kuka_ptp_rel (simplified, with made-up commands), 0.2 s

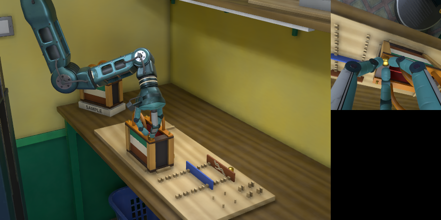R joints 7 8 103 -37 -95 -118, 432 -109 175, 0 0 -100, -22 98 0, 13, tips 0 -15 153, 13 8 153, -13 7 153. Torso joints 824. Base. Camera 332 -1420 813, 10 91 -39, 99 -12 -1

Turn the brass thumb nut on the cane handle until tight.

PTP_REL {A1 3.47, A2 -3.44, A3 3.82, A4 12.52, A5 12.68, A6 -23.35}
GRIP(12.6)
